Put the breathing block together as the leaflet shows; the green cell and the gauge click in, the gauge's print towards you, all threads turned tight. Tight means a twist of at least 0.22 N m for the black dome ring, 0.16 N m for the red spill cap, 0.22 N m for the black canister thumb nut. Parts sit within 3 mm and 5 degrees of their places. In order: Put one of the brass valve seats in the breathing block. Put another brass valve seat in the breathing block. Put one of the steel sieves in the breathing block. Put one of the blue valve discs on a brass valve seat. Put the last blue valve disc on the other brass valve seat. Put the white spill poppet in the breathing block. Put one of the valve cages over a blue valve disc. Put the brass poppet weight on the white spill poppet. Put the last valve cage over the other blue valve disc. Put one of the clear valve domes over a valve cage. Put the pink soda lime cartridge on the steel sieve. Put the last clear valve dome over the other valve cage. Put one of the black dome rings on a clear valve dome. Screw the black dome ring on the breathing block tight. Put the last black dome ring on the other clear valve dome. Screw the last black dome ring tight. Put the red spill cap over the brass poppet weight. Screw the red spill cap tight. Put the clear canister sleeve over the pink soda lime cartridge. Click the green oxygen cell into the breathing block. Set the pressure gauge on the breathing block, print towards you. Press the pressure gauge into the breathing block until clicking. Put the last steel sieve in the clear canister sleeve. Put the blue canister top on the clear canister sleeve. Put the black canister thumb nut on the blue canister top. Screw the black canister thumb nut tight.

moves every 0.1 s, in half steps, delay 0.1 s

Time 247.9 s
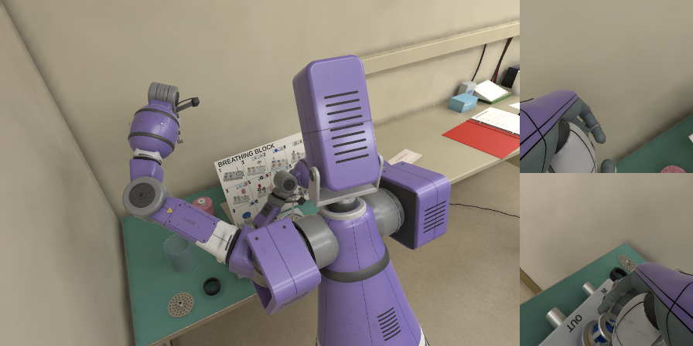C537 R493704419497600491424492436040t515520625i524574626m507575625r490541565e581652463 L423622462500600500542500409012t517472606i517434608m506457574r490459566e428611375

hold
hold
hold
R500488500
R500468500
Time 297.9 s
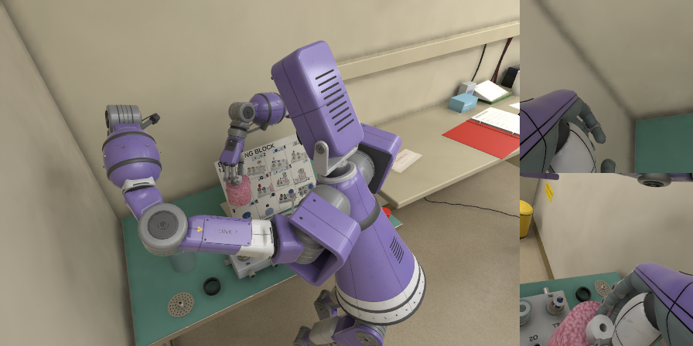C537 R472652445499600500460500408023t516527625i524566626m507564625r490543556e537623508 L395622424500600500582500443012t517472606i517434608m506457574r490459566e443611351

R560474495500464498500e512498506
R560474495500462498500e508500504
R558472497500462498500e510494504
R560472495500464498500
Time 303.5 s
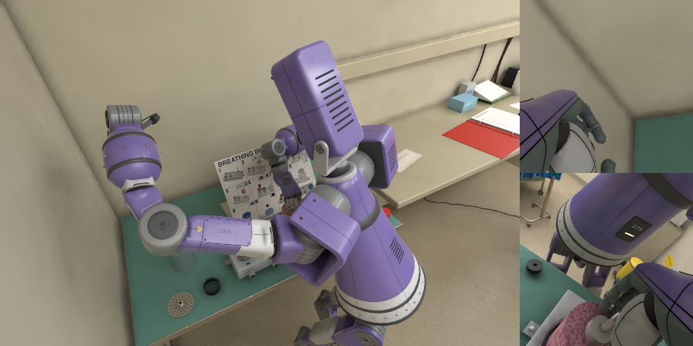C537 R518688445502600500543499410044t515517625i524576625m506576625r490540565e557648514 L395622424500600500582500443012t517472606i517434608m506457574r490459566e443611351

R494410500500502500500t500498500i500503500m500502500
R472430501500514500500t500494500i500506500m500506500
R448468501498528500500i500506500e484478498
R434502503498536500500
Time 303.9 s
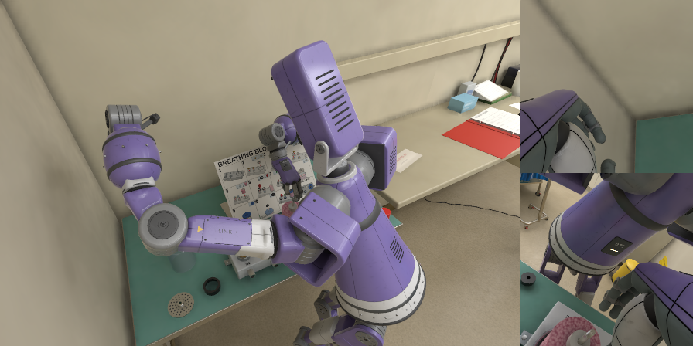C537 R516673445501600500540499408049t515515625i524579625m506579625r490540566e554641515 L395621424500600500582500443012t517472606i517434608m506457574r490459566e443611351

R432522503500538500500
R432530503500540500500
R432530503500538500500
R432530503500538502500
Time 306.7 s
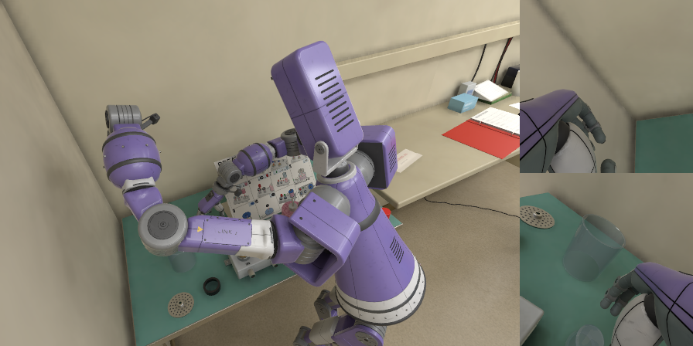C537 R439708447500600500410500457056t515512625i524582625m506582625r490540566e524653498 L395622424500600500582500443012t517472606i517434608m506457574r490459566e443611351

R502536506500498498500
R500540504
R500536500
R500530500
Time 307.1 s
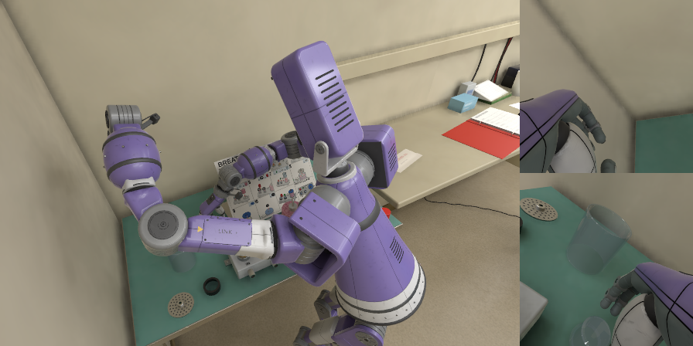C537 R440714448501600500410500457056t515512625i524582625m506582625r490540566e525656497 L395622424500600500582500443012t517472606i517434608m506457574r490459566e443611351

R500516500
hold
hold
Rt500504500i500497500m500497500
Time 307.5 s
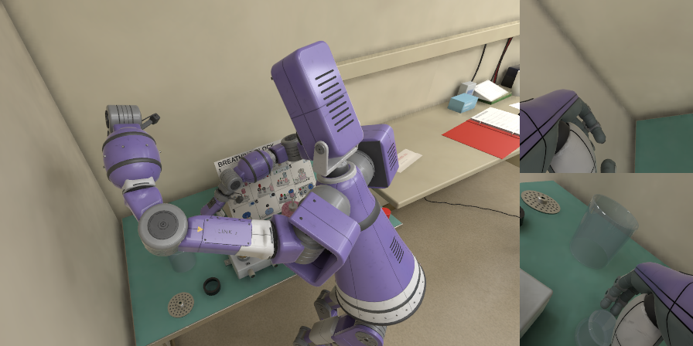C537 R440718448500600500410500457056t515512625i524582625m506582625r490540566e525658496 L395622424500600500582500443012t517472606i517434608m506457574r490459566e443611351

Rt500506500i500495500m500495500
Ri500495500m500495500
Rt500505500i500495500m500495500
Rt500504500i500495500m500495500
Rt500504500i500495500m500495500
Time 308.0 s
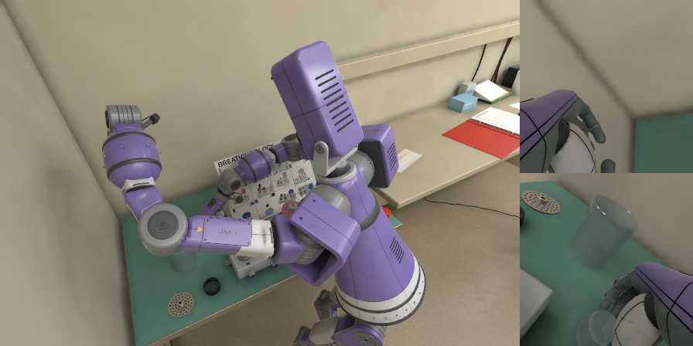C537 R440718448501600500410500457044t515517625i524577625m506576625r490540566e525658496 L395622424500600500582500443012t517472606i517434608m506457574r490459566e443611351

Rt500505500i500495500m500495500
Rt500500499i499500500m500495500
Rt500505499i500499500m500499499r500500499
Rt500510498i500497499m500498498r500500497
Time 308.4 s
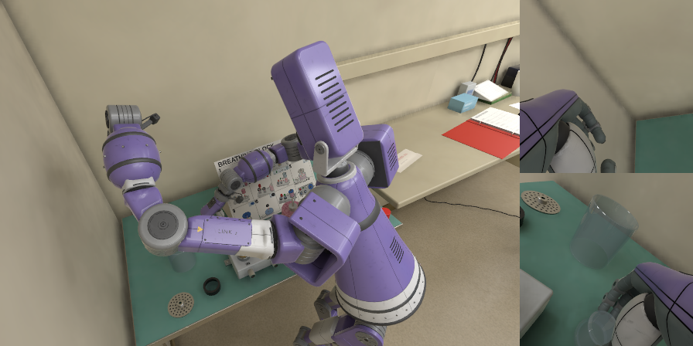C537 R440718448501600500410500457038t515519625i524573625m506572626r490540566e525658496 L395622424500600500582500443012t517472606i517434608m506457574r490459566e443611351

R500498500t501512498i500496499m500497498
R500478500t501508499r500500497
R500452498500502500500t501508499r500500497
R506424492500504500500i499495499r500500497e498456514
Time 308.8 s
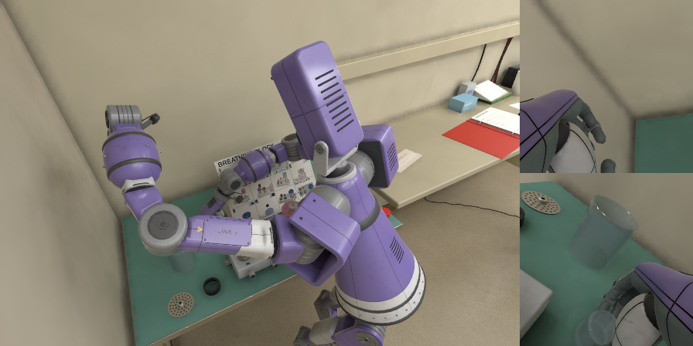C537 R440717448501600500410501457037t515521624i524573625m506572625r490540563e525657496 L395622424500600500582500443012t517472606i517434608m506457574r490459566e443611351

R514406484500504500500m500496499r500500497
R527404467500504500500t501509498m500495499r500501497
R541410449500504500500t501510498
R555432433500504500500t501512498i499494499r500501498
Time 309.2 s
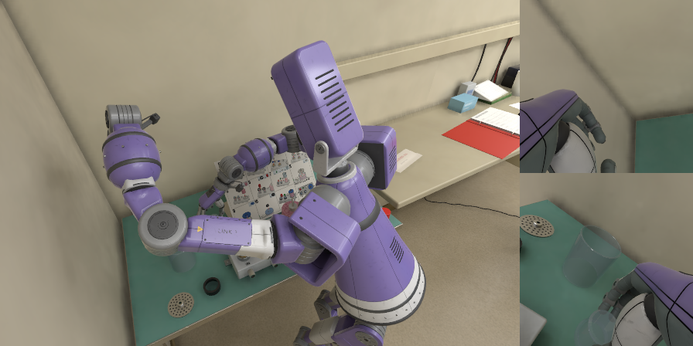C537 R443699445500600500409500459037t515521624i524573625m506572625r490541559e525649499 L395622424500600500582500443012t517472606i517434608m506457574r490459566e443611351

R564452419500504500500m500495499r500501498e490476498
R572474411500504498500e484486490
R572488411500504498500r500501499e476496482
R572496411500504498500e471504475
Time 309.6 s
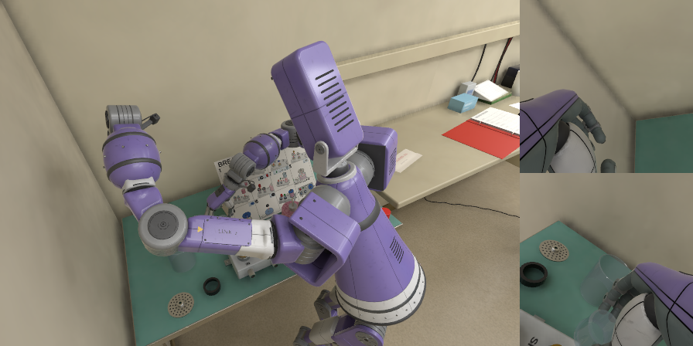C537 R455688430500600500408500462036t515521624i523573625m506572625r490542557e523644499 L395622424500600500582500443012t517472606i517434608m506457574r490459566e443611351

R566502419e467508469
R553500435500502500500
R539502453
R520498476
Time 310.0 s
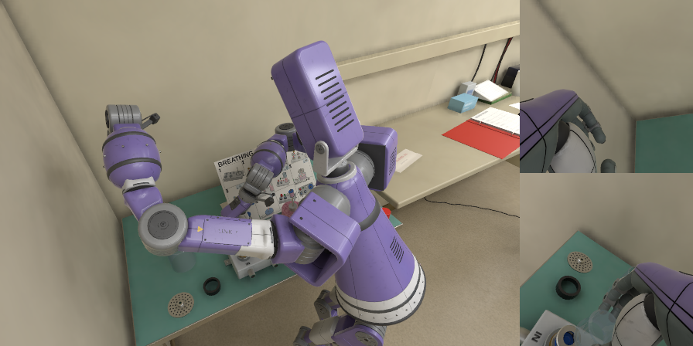C537 R469688413500600500407500464036t515521624i523573625m506572625r490543556e517645493 L395622424500600500582500443012t517472606i517434608m506457574r490459566e443611351

R508500490
hold
hold
R498512502
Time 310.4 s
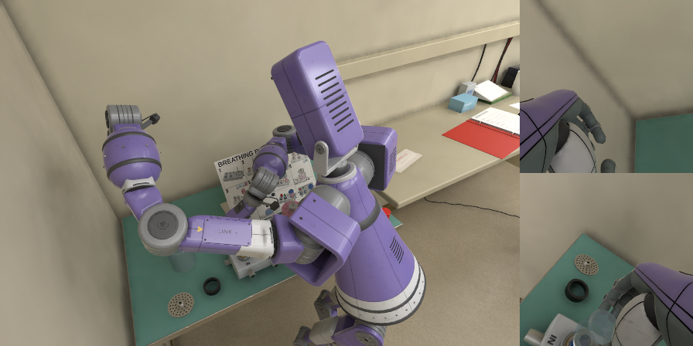C537 R472688410500600500407500464036t515521624i523573625m506572625r490543556e516646492 L395622424500600500582500443012t517472606i517434608m506457574r490459566e443611351

R496526502
R498536502
R498538502
R500536500500502500500
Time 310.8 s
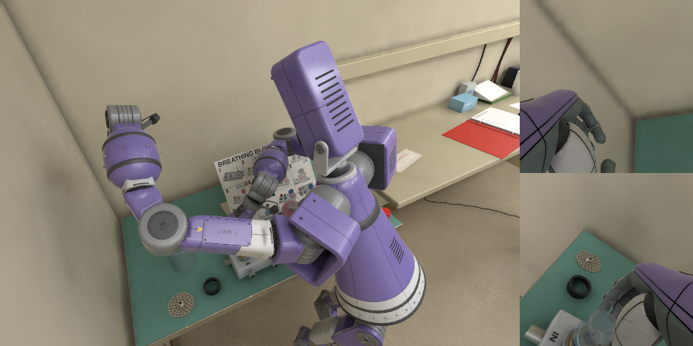C537 R471693410500600500407500464036t515521624i523573625m506572625r490543556e516648492 L395622424500600500582500443012t517472606i517434608m506457574r490459566e443611351

R500536500
R500534500
R500530500e504512500
R500518500
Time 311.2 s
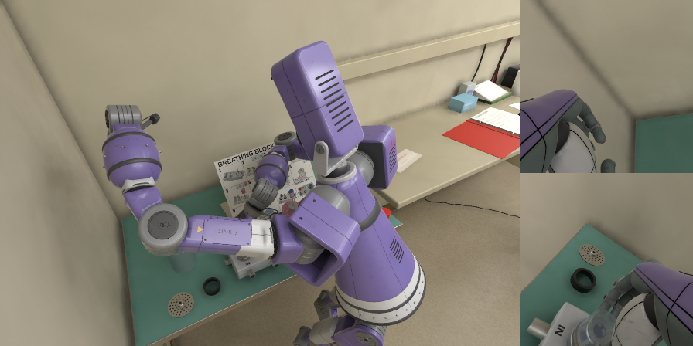C537 R471701410500600500406500465036t515521624i523573625m506572625r490543556e518653491 L395622424500600500582500443012t517472606i517434608m506457574r490459566e443611351

hold
hold
hold
Rt500506499i500497500m500497499 L512500520
Rt500501500i500500501m500500501 L529500539
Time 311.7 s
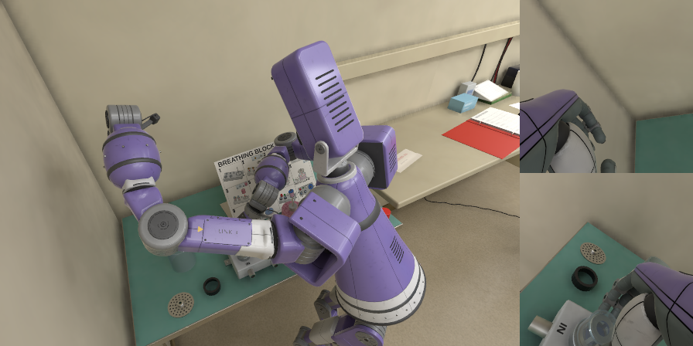C537 R471702410500600500406500465036t515521624i523573625m506572625r490543556e518654491 L395622424500600500582500443012t517472606i517434608m506457574r490459566e443611351

Rt500499500i500501500m500501500 L545498563
Rt500499500i500502500m500502500 L551498571
Rt500498500i500502500m500502500 L545498567
R500496500t500497500i500503500m500503500 L535498551
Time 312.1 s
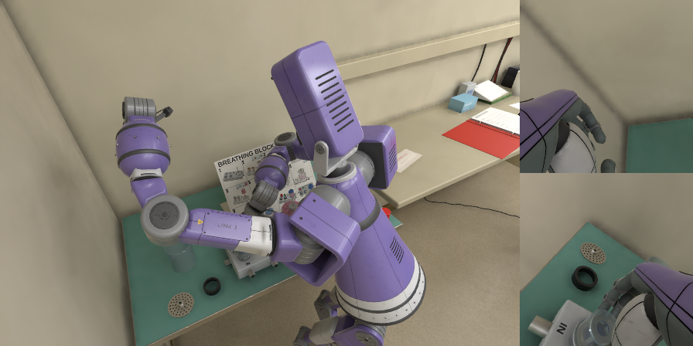C537 R471702410500600500406500465040t515519624i524574625m506573625r490543556e518654491 L403621435500600500582500443012t517472606i517434608m506457574r490459566e443610358

R500476500t500493500i500506500m500507500r500499504 L521498528
R500452500t500498500i500501500m500503500r500499505
R500422500t500495500i500505500m500506500r500499505
R500402500t500491500i500510500m500510500r500499505e486436504
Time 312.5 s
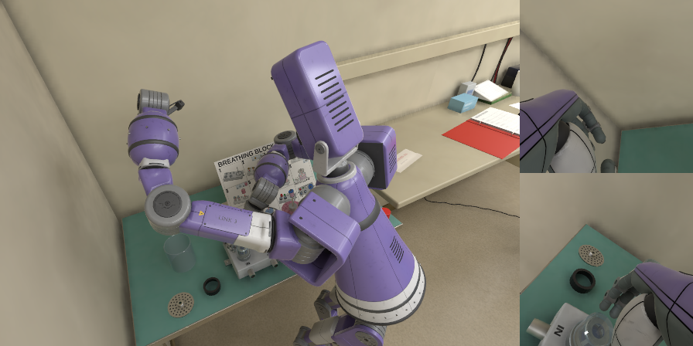C537 R471697410500600500406500465050t515514625i524579625m506579625r490542559e517651492 L408621442500600500582500443012t517472606i517434608m506457574r490459566e443609363

R500388504t500489500i500511500m500511500r500499505e488424504
R502384510e496424506
R502382514e502426508
R502384520
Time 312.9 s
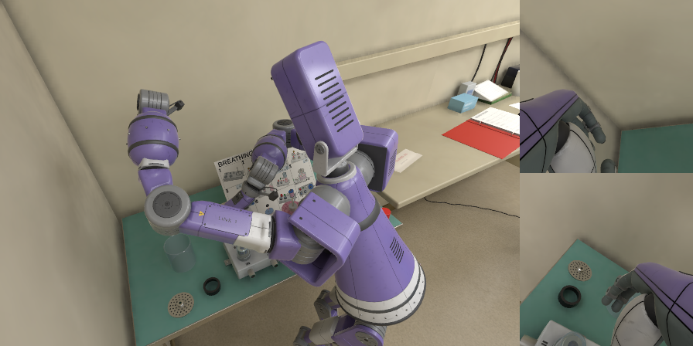C537 R471676411500600500406500465070t515504625i524589626m506589625r490541565e515637492 L408621442500600500582500443012t517472606i517434608m506457574r490459566e443609363

R505386528
R507390536
R509394552
R511408566
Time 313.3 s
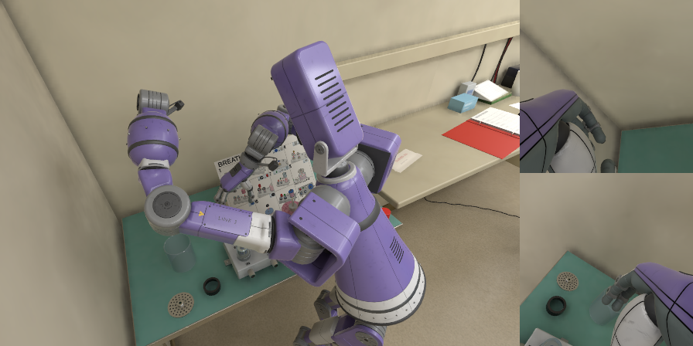C537 R472652417500600500406500465072t515503625i524590626m506590625r490541566e518624495 L408621441500600500582500443012t517472606i517434608m506457574r490459566e443609363

R516430586
R520452600
R522476610
R522492612e585520550
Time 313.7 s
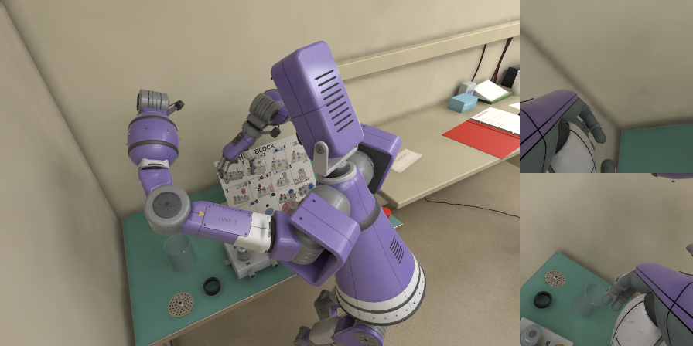C537 R475637433500600500406500465072t515503625i524590626m506590625r490541566e529620503 L408621441500600500582500443012t517472606i517434608m506457574r490459566e443609363

R526500615
R528500615 L500500500
R532502615
R532500613
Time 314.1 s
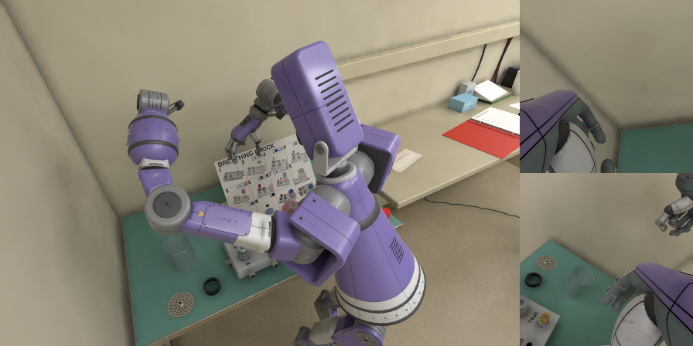C537 R480636456500600500406500465072t515503625i524590626m506590625r490541566e547625513 L408621442500600500582500443012t517472606i517434608m506457574r490459566e443609363

R536500613
R536500609
R540500613
R540500611e564504503
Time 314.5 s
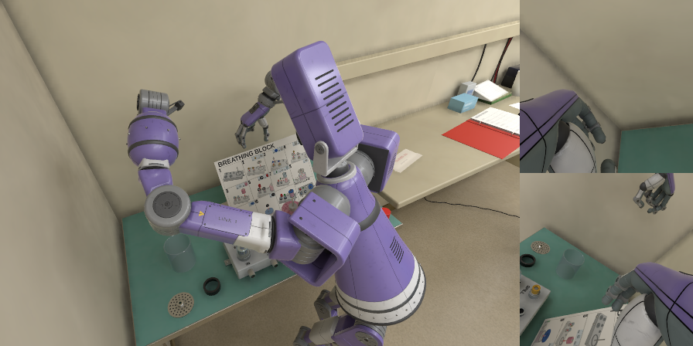C537 R487636479500600500406500465072t515503625i524590626m506590625r490541566e564630517 L408621442500600500582500443012t517472606i517434608m506457574r490459566e443609363

R540500609e560502501
R540502609
R542508609
R542512609
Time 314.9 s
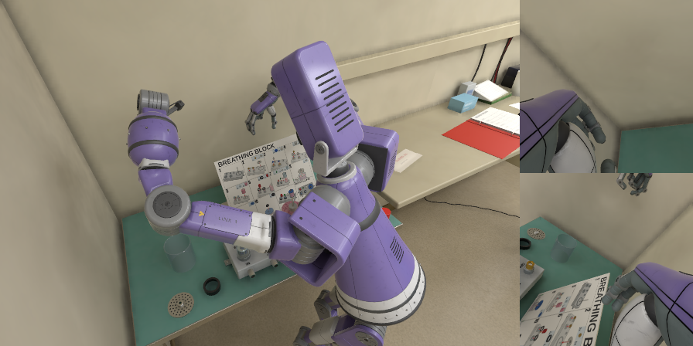C537 R496636502500600500406500465072t515503625i524590626m506590625r490541566e576631517 L408621442500600500582500443012t517472606i517434608m506457574r490459566e443609363

R542526607
R538538599
R536558591
R532572583
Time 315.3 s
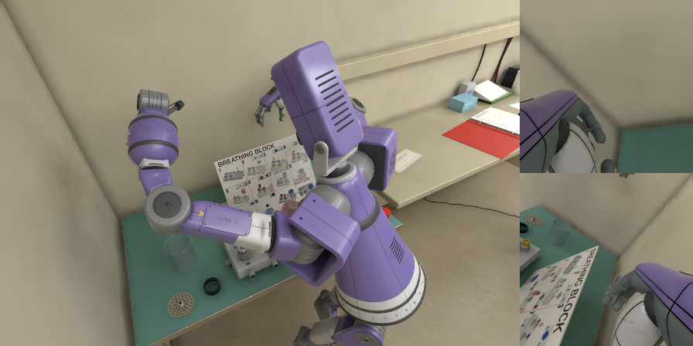C537 R504641524500600500406500465072t515503625i524590626m506590625r490541566e583633517 L408621442500600500582500443012t517472606i517434608m506457574r490459566e443609363

R527588571e526516495
R523596560e526518493
R519606548e524520494
R517610540e520522494
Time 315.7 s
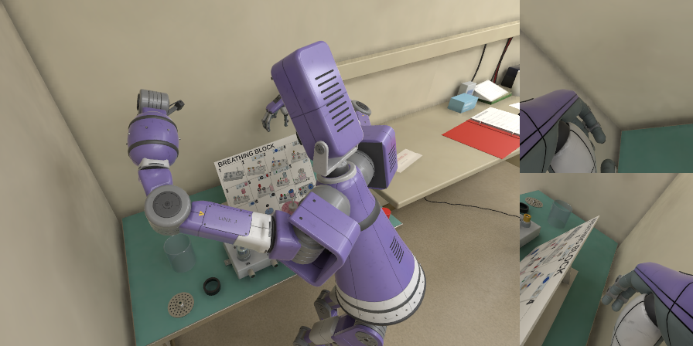C537 R510658539500600500406500465072t515503625i524590626m506590625r490541566e588637516 L408621442500600500582500443012t517472606i517434608m506457574r490459566e443609363

R513610530
R508614522
R506618516
R504614512500500500500
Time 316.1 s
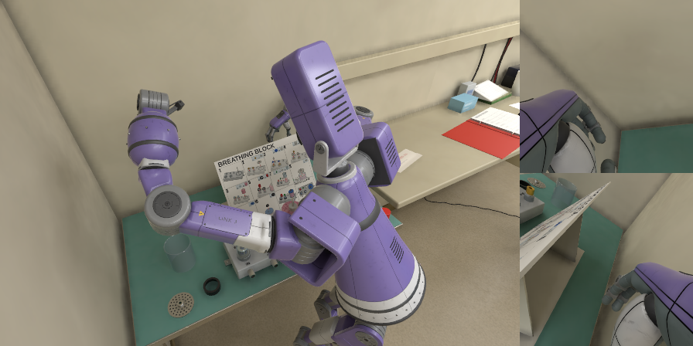C537 R512681546500600500406500465072t515503625i524590626m506590625r490541566e592642515 L408621442500600500582500443012t517472606i517434608m506457574r490459566e443609363

R502612506
R500608504
R500586502
R500562500e494516498
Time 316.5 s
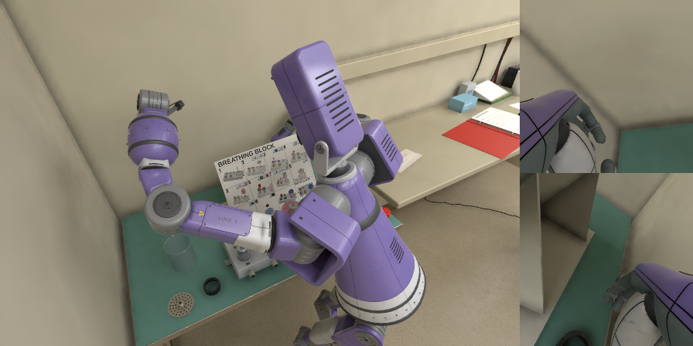C537 R513704548501600499406500465072t515503625i524590626m506590625r490541566e590649514 L408621442500600500582500443012t517472606i517434608m506457574r490459566e443609363

R500534500 Le502494498
hold
hold
hold
